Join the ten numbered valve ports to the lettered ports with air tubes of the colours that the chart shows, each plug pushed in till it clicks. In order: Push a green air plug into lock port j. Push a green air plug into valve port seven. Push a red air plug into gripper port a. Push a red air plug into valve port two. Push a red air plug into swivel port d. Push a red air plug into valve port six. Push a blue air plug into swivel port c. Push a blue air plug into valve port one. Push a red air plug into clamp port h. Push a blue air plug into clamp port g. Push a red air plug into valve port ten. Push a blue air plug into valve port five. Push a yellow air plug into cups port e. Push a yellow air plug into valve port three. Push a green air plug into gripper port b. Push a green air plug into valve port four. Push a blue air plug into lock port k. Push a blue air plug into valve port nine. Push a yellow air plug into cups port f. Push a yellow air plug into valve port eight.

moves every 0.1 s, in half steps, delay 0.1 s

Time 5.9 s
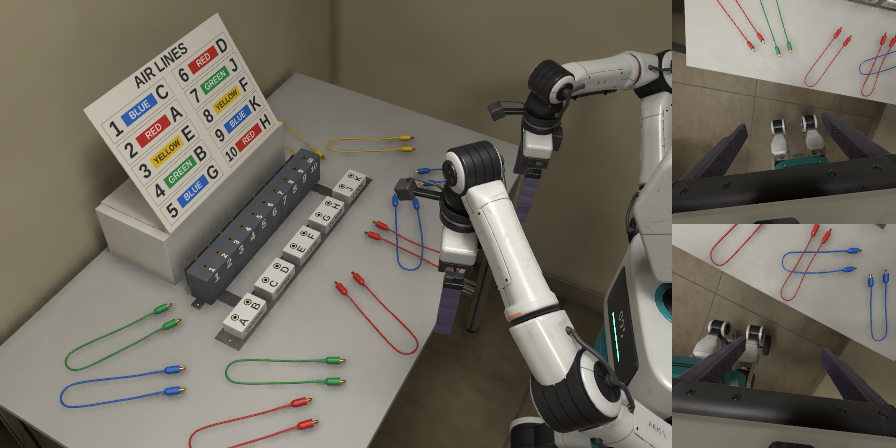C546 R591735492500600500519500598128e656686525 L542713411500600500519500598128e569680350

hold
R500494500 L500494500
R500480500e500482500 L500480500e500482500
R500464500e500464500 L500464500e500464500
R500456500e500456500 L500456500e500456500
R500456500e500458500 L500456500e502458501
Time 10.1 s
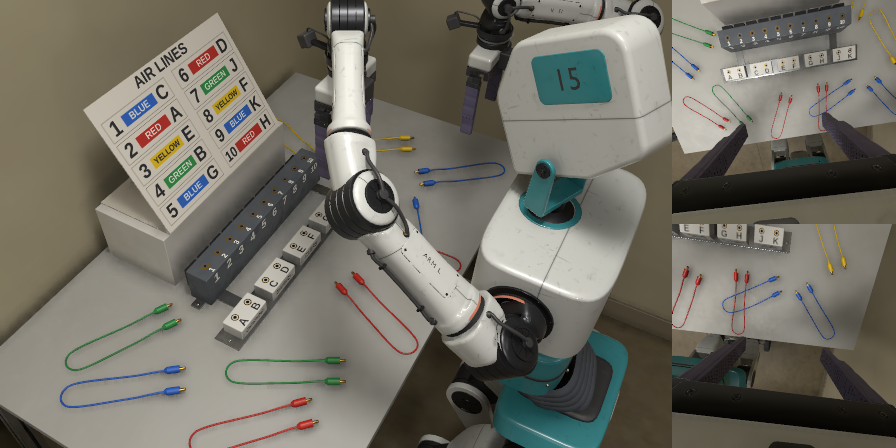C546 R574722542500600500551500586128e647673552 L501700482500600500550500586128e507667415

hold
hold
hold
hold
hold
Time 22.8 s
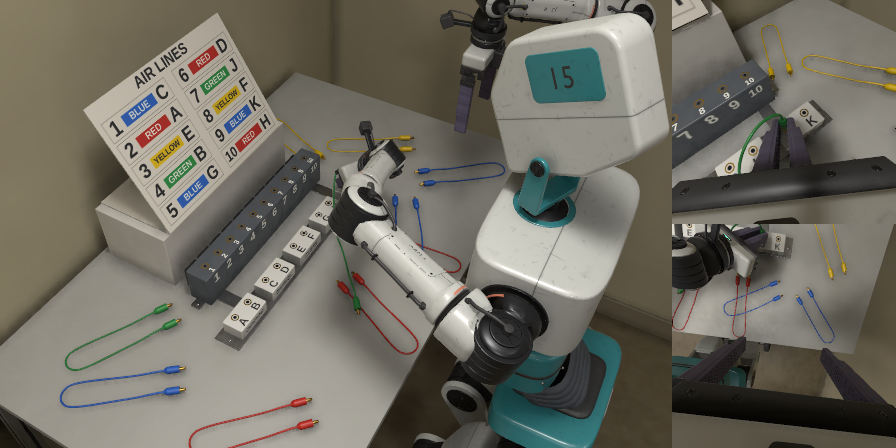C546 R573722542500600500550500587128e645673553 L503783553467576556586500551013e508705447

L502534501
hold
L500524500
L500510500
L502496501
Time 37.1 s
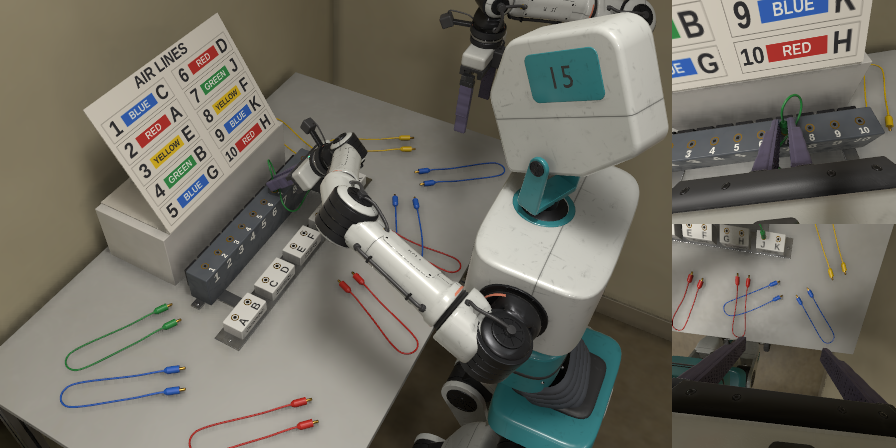C546 R573722543500600500550500587128e645673553 L462769536436568536549500587014e503699441

hold
hold
L502502501
L503500499
L518478491
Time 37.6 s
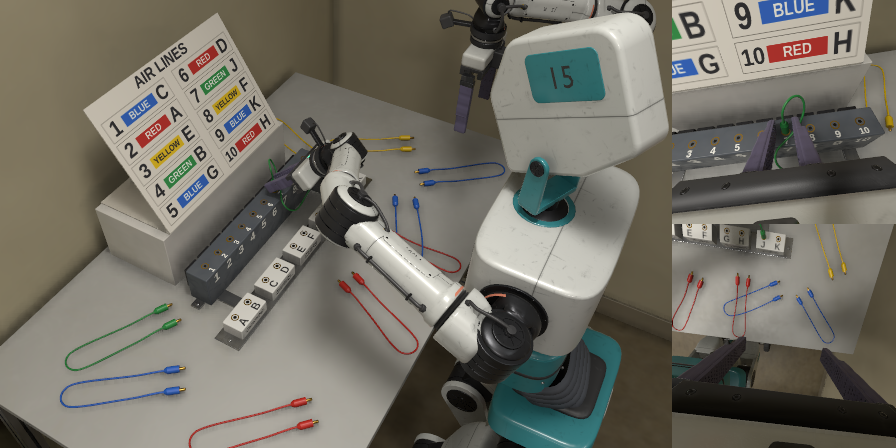C546 R573722542500600500550500587128e645673553 L462768536436568536549500587028e503698441

L535454478
L555448455
L571458435498500499500
L576480416498500496500
L577502405496498495508
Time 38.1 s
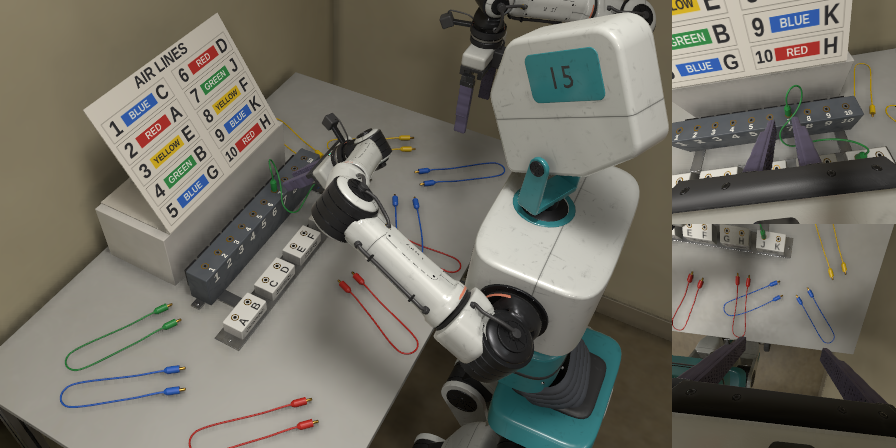C546 R573722542500600500550500587128e645673553 L475758525436568537550500587028e502687433

L574514398497498493500
L570520398498498489500
L554522389504496473500
L535524381509492455500
L511526377509490444500e449524330
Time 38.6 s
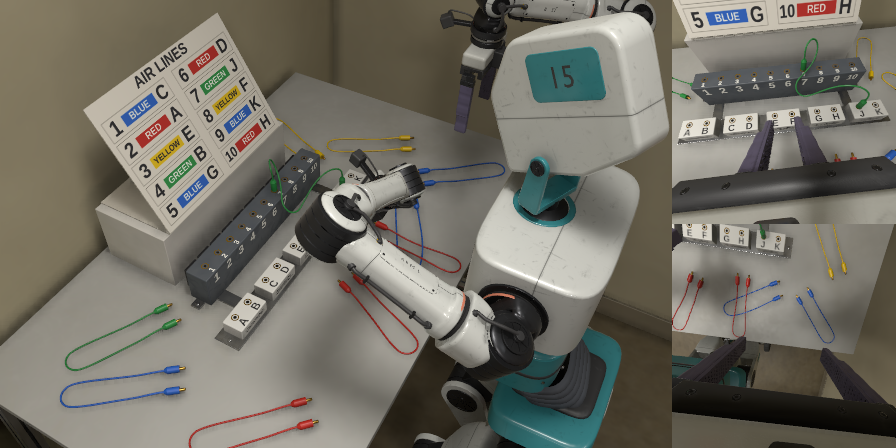C546 R573722543500600499550501587128e645673553 L493762496446576537548491587036e496679416

L493526379510488436500e464544308
L483524382507486432500
L481524383502484429500
L478522386497482430500
L479522389494482431500
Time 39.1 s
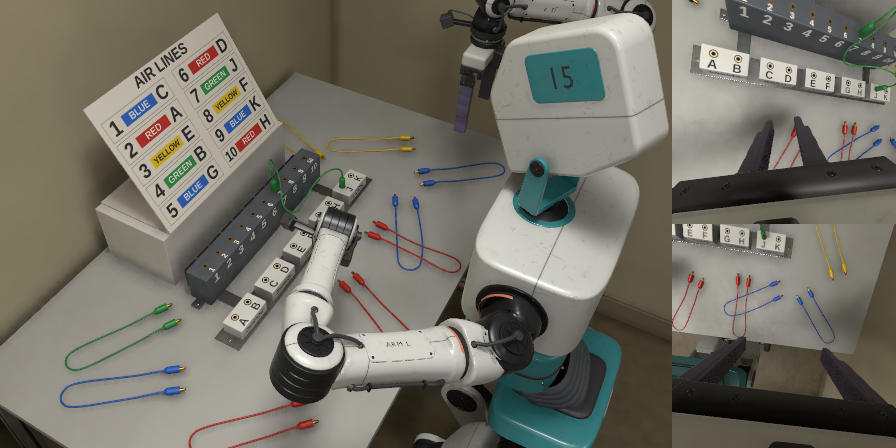C546 R573722542500600500550501587128e645674553 L490768464493592538521464591036e488692367

L479522389491484431500
L478522386487484431500
L478522383481486432500e506528480
L477522380479486435500e497518501
L476526382476488440500e487524515
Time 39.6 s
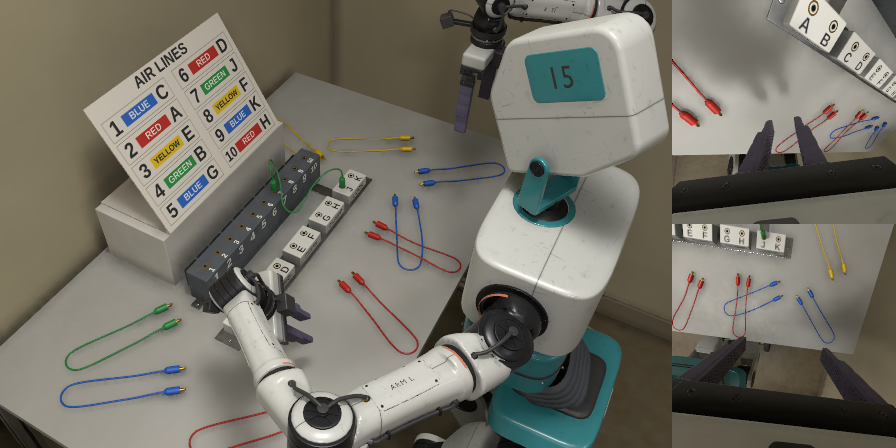C546 R573722542500600500550500587128e645673553 L484773433545584531485473595036e493706349

L478532386476492447500e479530527
L482532403478496458500e479526531
L486528425483498472500e485520526
L492518458489498485500
L497510483
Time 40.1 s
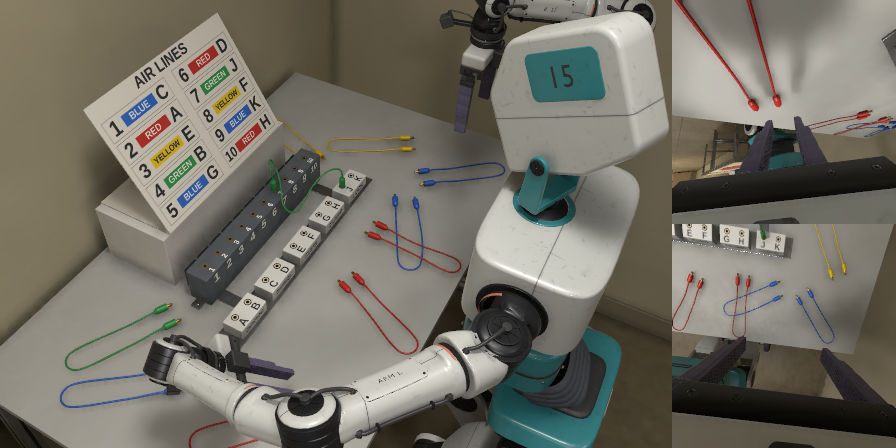C546 R573722542500600500550500587128e645673553 L479780408573565521473498596036e489713355

hold
hold
hold
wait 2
L499504502
L499506502
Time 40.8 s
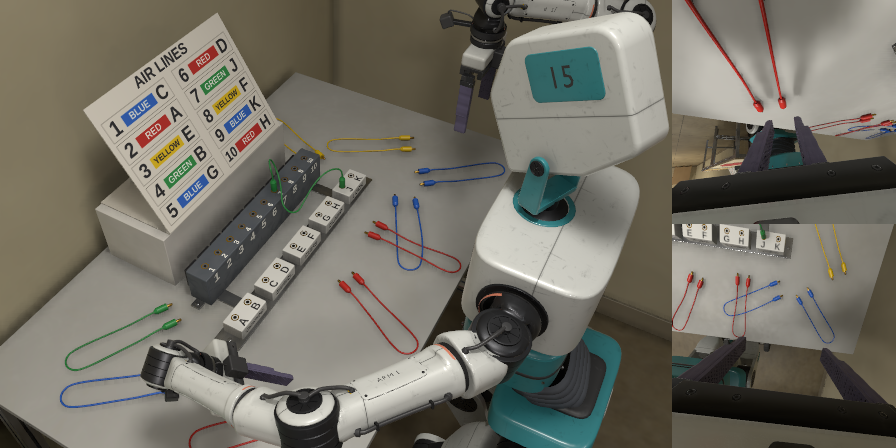C546 R573722542500600500550500587128e645673553 L478781407574565520473500596036e489713355

hold
hold
L508518503500500500488
L515536506500498500500
L517544507
